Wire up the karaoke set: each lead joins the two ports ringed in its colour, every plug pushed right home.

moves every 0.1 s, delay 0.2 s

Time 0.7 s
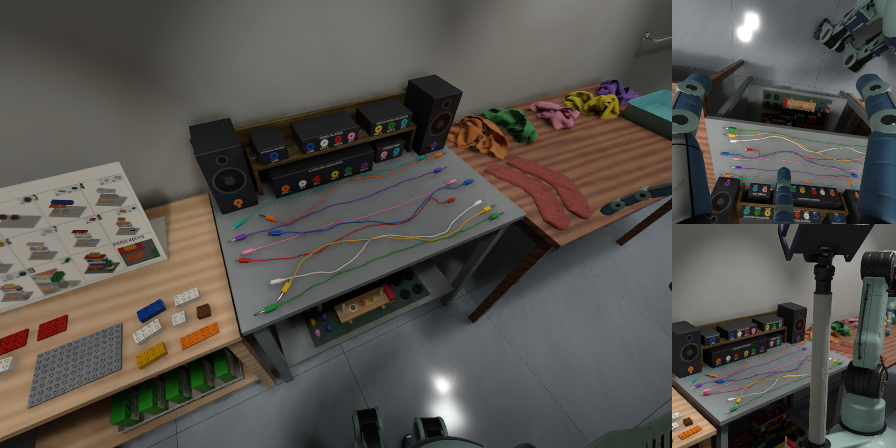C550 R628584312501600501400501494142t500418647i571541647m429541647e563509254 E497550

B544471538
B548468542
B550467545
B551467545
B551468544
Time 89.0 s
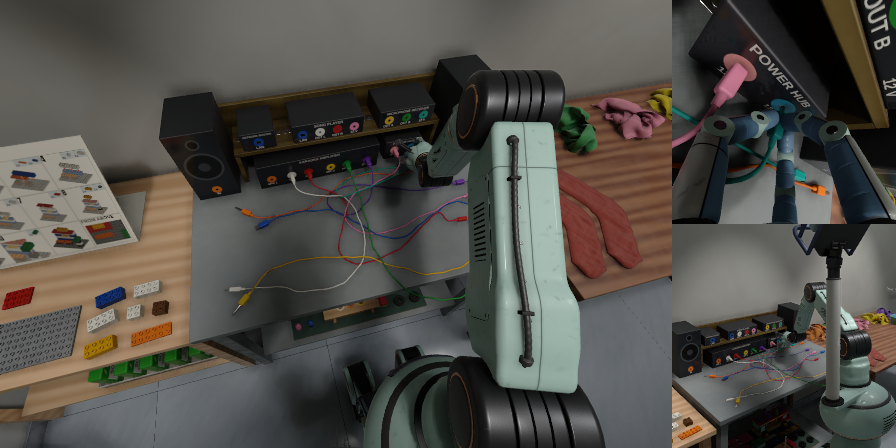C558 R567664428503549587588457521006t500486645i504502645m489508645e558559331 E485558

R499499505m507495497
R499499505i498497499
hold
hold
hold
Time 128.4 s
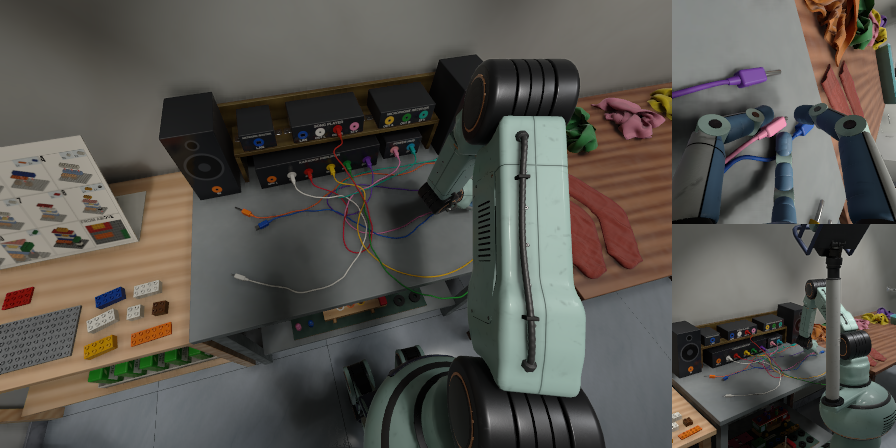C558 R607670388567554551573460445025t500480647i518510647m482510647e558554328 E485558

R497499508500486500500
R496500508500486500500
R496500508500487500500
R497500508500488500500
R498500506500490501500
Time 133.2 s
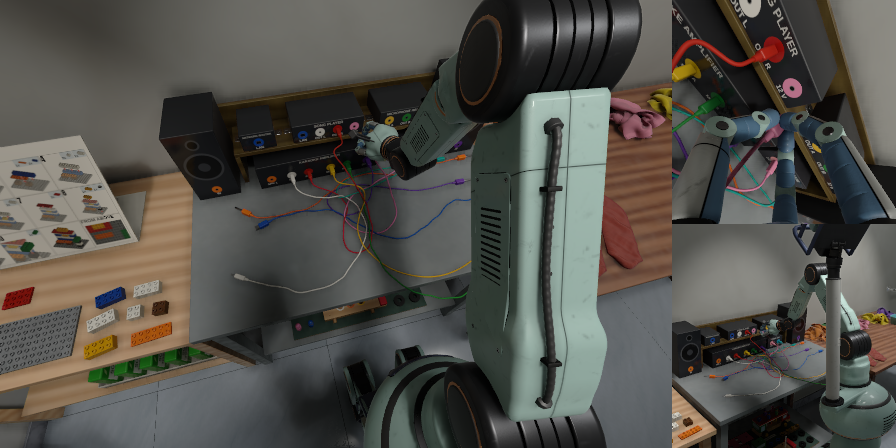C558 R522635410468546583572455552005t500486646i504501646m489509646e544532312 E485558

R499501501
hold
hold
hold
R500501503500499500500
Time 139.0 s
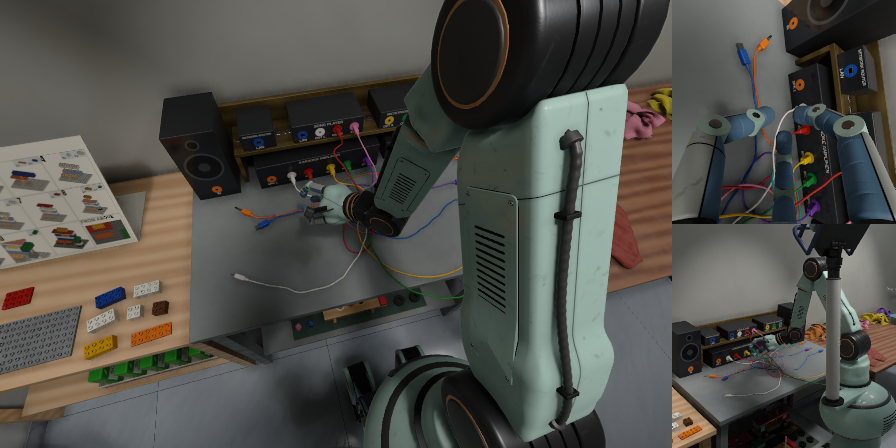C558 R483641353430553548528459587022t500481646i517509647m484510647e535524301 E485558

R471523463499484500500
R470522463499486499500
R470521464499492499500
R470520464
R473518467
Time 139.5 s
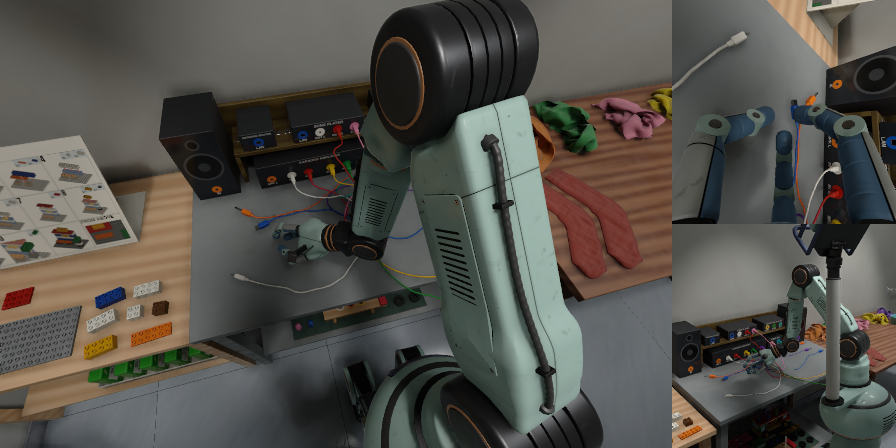C558 R467654332420555525502460592022t500481646i517509647m484510647e525533307 E485558

R477514472
R481512476
R484510481
R490505489
hold
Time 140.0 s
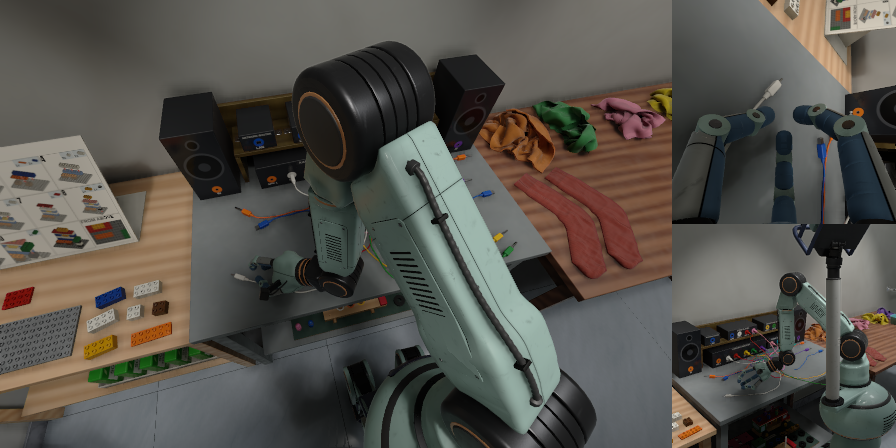C558 R453662315420555524501461592022t500481646i517509647m484510647e507541305 E485558

hold
hold
R493500502
R485501504
R479503506
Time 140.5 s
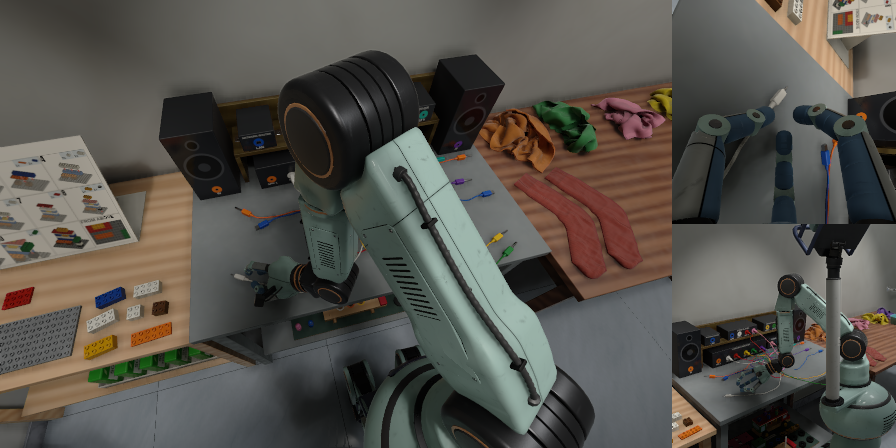C558 R451663314420555524501461592022t500481646i517509647m484510647e504542304 E485558

R476505507
R479510506
R485514505
R492515502
R497514501
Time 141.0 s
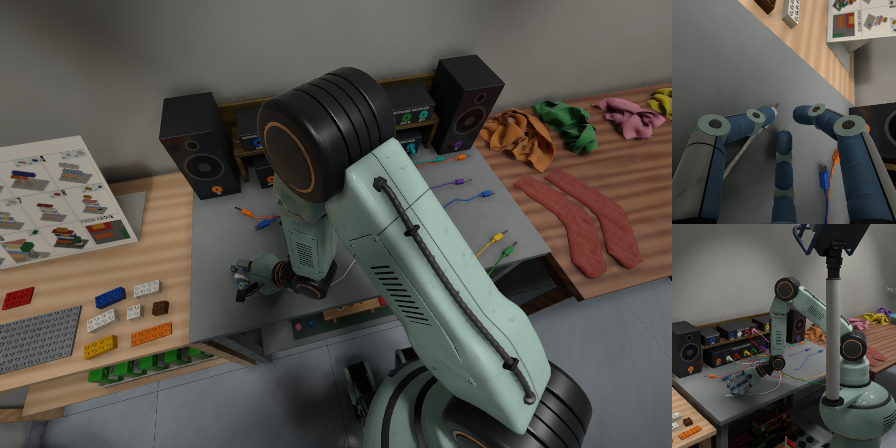C558 R440666317420555524501461592022t500481646i517509647m484510647e499545302 E485558

R500511500
R500508500
R500504500
Rt500500501
Rt500499501m498499500
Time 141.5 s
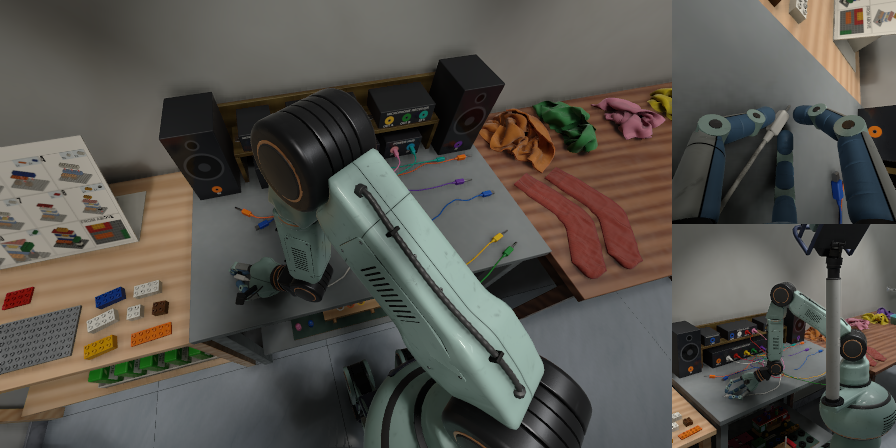C558 R438672317420554524501461592021t500482646i517509647m485510647e496552304 E485558

Rm497499500
Rt500503501i495498500m503496500
R500503501
R500504501t500504501i495498500
Rt500499500i495497499m499499500
Ri495497500
Ri496497500
Ri496497500
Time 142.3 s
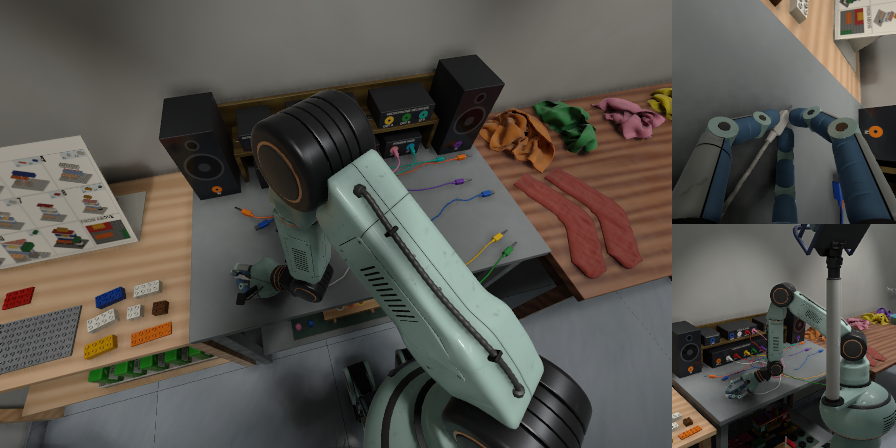C558 R438673317420554524501461592012t500487646i511507647m488509647e495552305 E485558

Ri495497500
Rt500499501i498499499m500498500
Rt500502499i495497497m504496498
Rt500506498i492496494m508493496
R501501501m508493495
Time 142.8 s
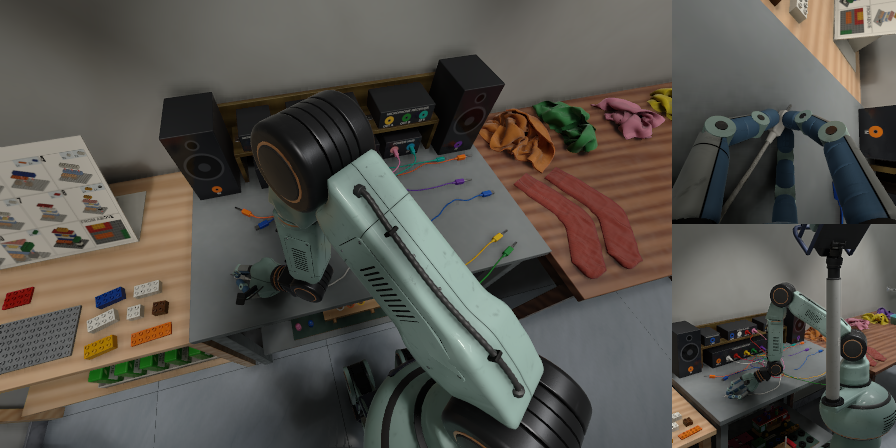C558 R438673317420554524501461592006t500486645i505503646m489509646e495552305 E485558

R503496503
R506489508501502500500
R511482516501506500500i496498498m506495497
R517480523500510501500t500504498i498499499m504496498
R522479530501513501500
R524479534501514501500m504495497
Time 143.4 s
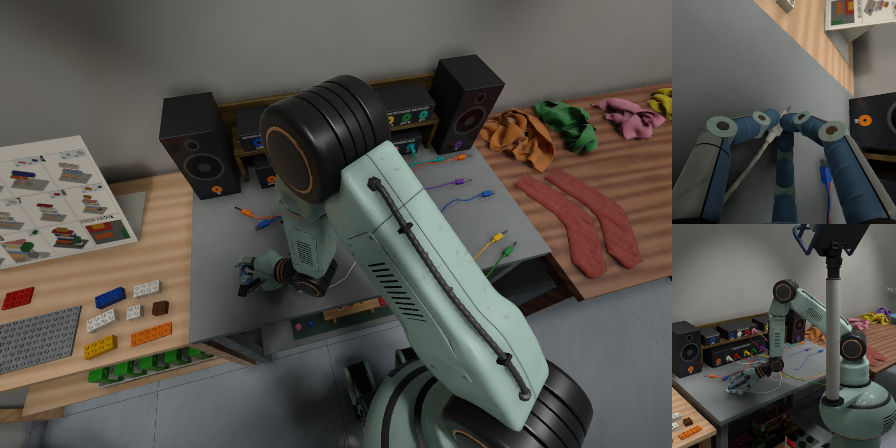C558 R442667323421554529507460591005t500487646i504502645m490508646e499548304 E485558

R525480536501515501500t500505498m505495497
R526481538502515501500
R526482538502515501500
R526483538501515501500i499499499
R526483539501516501500
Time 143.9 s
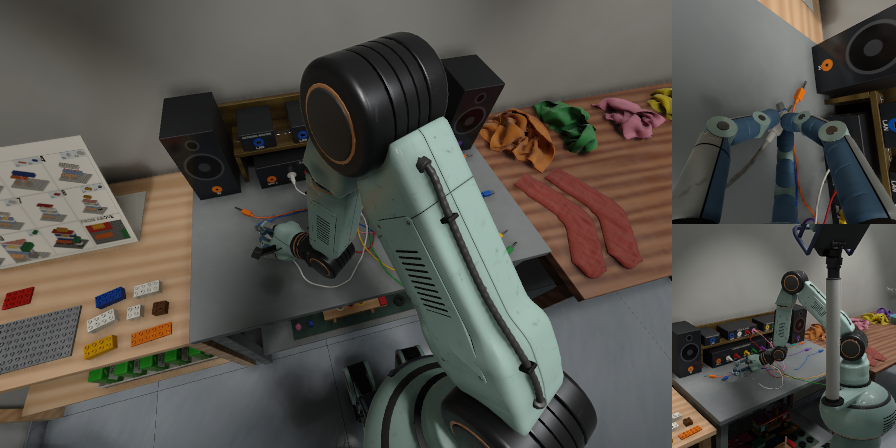C558 R456656343431552550532459585005t500487646i504502645m489508646e509539305 E485558

R525484538502516500500m505494497
R525484540502516500500t500506497i497498498m506494496
R524485540502515500500i496497498m507493496
R524485540502515500500t500507496m507493495
R524485540502516500500
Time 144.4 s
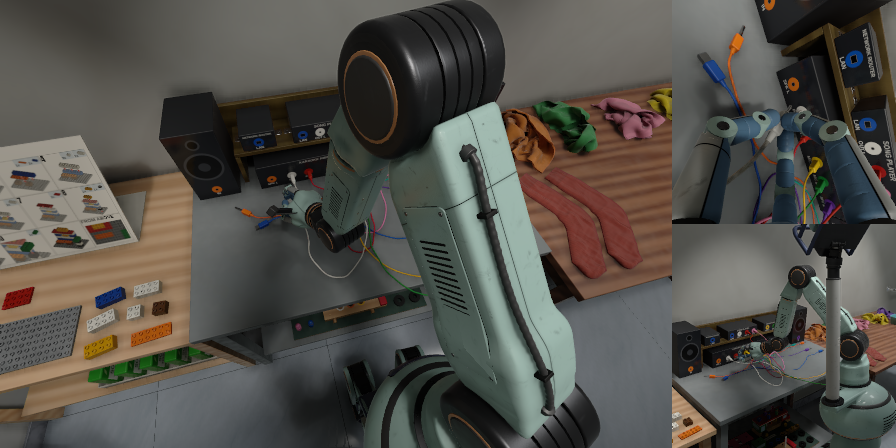C558 R471647365448549570555458572005t500487646i505502645m489508646e518533304 E485558

R523485540502516500500
R523485541501515500500
R523486540501515500500
R522488538502514500500
R517492533501509500500
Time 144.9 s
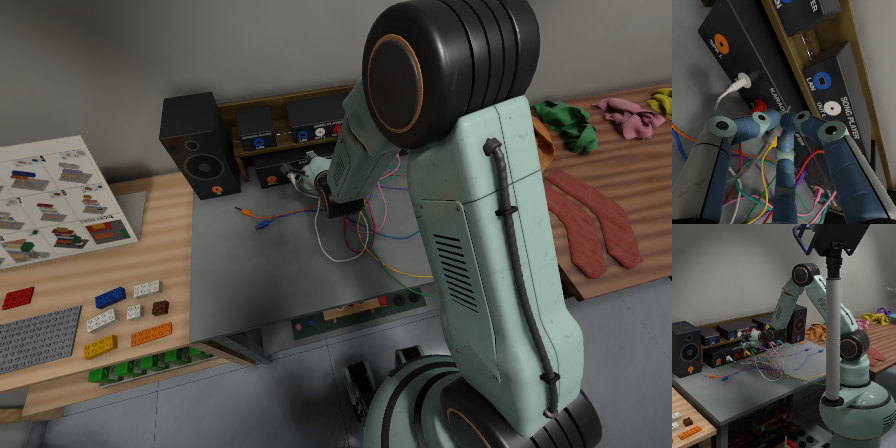C558 R485638388469547583573456552004t500487645i504502645m490508645e523531305 E485558

R512495528501504500500
R508498522t500506497i498499499m505493496
R503500515t500505498i499500500m504494498
R501500508
Rm504494497
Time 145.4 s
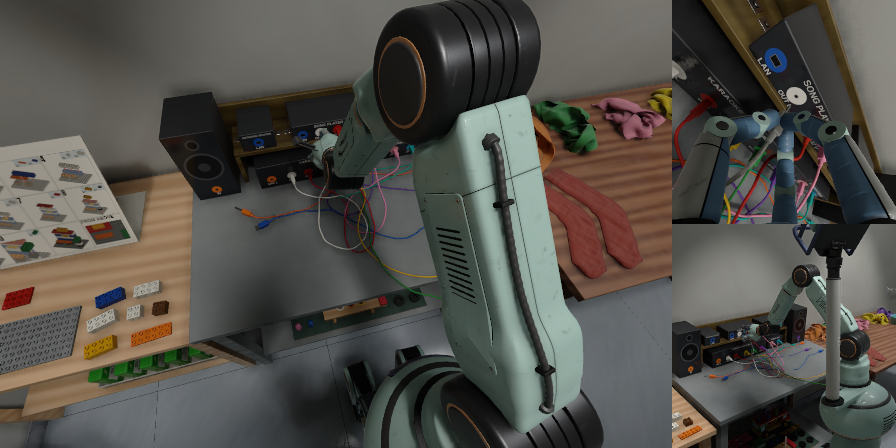C558 R492635404479545587579456543005t500487645i504502645m489508645e525533308 E485558

R500500500i499499499m505494496
hold
hold
R499501502498501500500
R499502504497501499500
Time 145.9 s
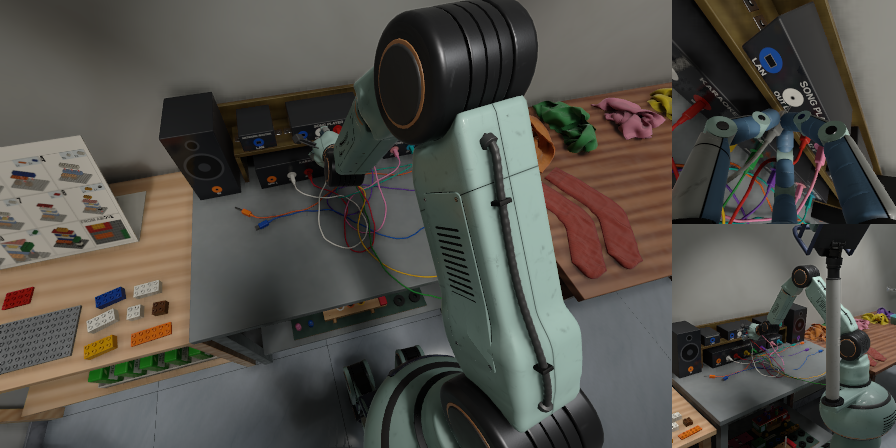C558 R492635405479545587579456543005t500487646i504502645m489508646e526534309 E485558

R499501506496501499500
R498500508495501499500t500504498i496498497m505496497
R498499508
R498499507498500500500
R498500506499500500500
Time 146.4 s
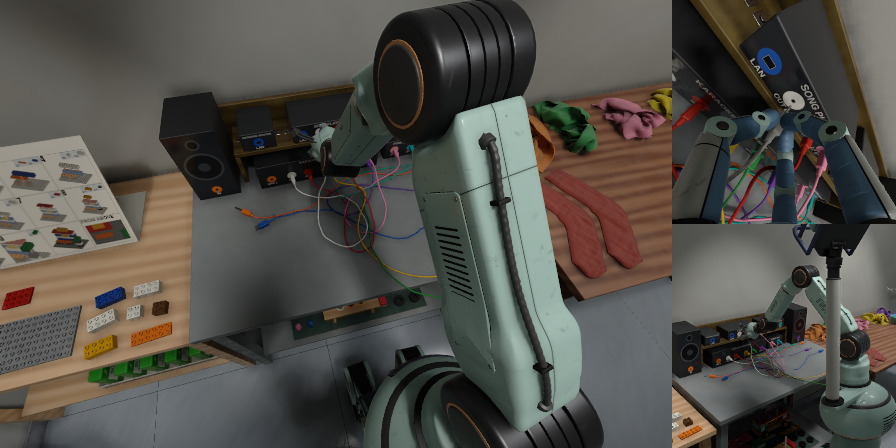C558 R492636408481551584579457544005t500486646i504502645m489508646e526534309 E485558

R499500506
R499500503
hold
hold
hold
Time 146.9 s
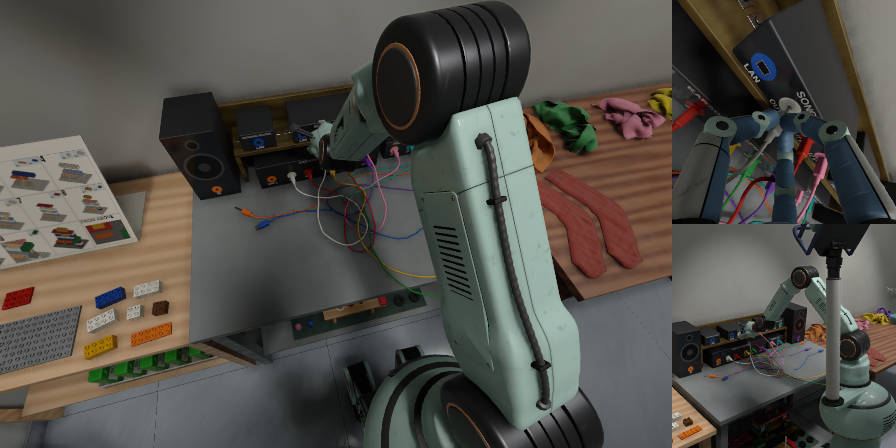C558 R491636410481552583579458545005t500486646i504502644m489508646e525535310 E485558

hold
R500500503t500507497i493496496m509493495
R499500505t500510495i489494493m513491492
R499501506t500511494i488493492m515490491
R499502506t500513494i486492491m517490490
R499502506t500514493i485491489m518489488
R498503507t500515492i484491488m519488487
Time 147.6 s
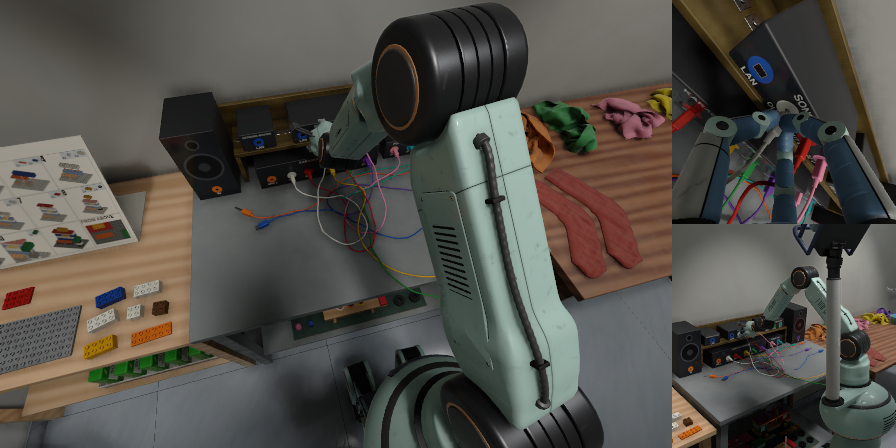C558 R491635412481552583579458544003t500487645i503501644m489507645e525535311 E485558

R498504507
R498504508
R498504508
R498504507
hold
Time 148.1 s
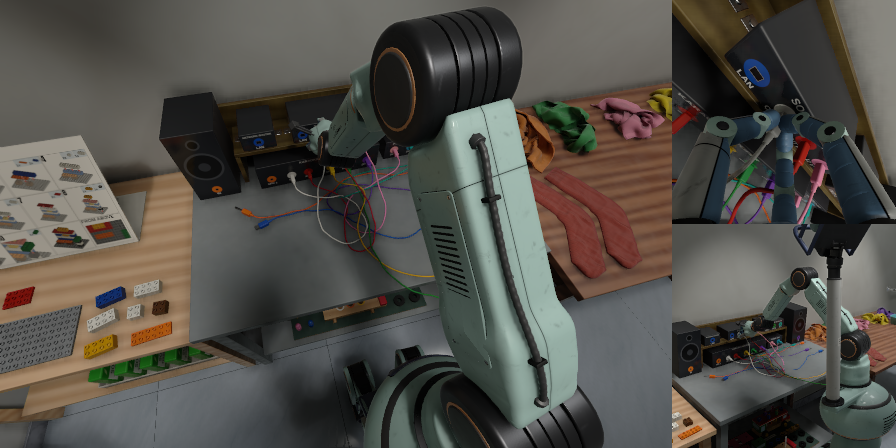C557 R490635414481552583579458544002t500487645i502501644m489507645e525537312 E485558

hold
R499502503t500508496i492496495m511494494
R500501500t500500501i499500500m501500500
R500500499t500498500i502501500m498501500
R500500499t500496500i503502500m496501500
